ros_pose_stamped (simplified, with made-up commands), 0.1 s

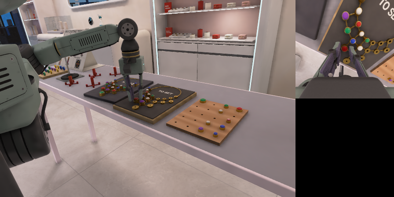R 663 -60 52, 0 0 -100, 20 -98 0, 24. Base. Camera 23 -373 346, 85 35 -40, 35 -93 -9
pose: {position: {x: 0.6625, y: -0.0595, z: 0.0516}, orientation: {x: 0.995, y: 0.102, z: 0.002, w: 0.001}}
gripper: {position: 0.0242}
base: {forward: 0.0000, left: 0.0000, turn_left: 0.000}

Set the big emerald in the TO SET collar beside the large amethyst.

pose: {position: {x: 0.6652, y: -0.0707, z: 0.0649}, orientation: {x: 0.994, y: 0.109, z: 0.002, w: 0.001}}
base: {forward: -0.0001, left: 0.0001, turn_left: 0.000}
